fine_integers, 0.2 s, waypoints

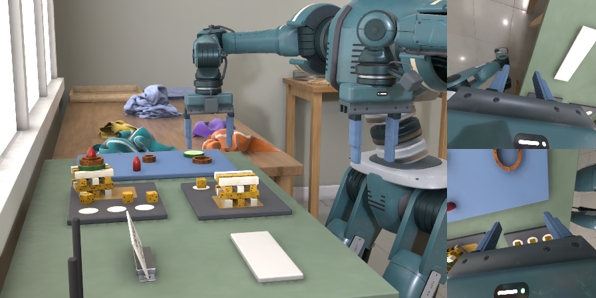R 357 -223 89, -1 2 -100, -97 26 1, 88. L 309 316 157, 0 0 -100, 97 -25 0, 50. Base. Camera 999 1126 382, -44 -87 -20, -89 45 0
35744,-22275,8866,-19080,24901,258,8788,30859,31604,15719,-24873,-19167,42,4992,0,0,0

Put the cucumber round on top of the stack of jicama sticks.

34610,-27577,8410,-19159,24813,149,8788,30882,31599,15731,-24868,-19162,29,4992,-15,15,0
